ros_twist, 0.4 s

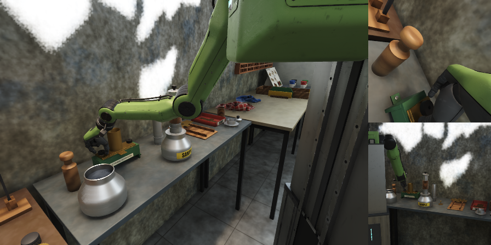R 586 -359 101, -3 -27 -96, 99 -10 0, 26, tips 15 19 124, 15 75 125, 6 44 74, -9 41 66. Base. Camera 179 321 480, 7 -94 -34, -100 -7 -2

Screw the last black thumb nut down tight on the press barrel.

twist: {linear: {x: -0.008, y: 0.000, z: -0.002}, angular: {x: -0.45, y: -0.03, z: 0.60}}
gripper: {position: 0.026}
thumb: {thumb_x: 0.000, thumb_y: 0.000, thumb_z: 0.000}
index: {index_x: 0.000, index_y: 0.000, index_z: 0.000}
middle: {middle_x: 0.000, middle_y: 0.000, middle_z: 0.000}
ring: {ring_x: 0.000, ring_y: 0.000, ring_z: 0.000}
cmd_vel: {linear: {x: 0.000, y: 0.000}, angular: {z: 0.000}}
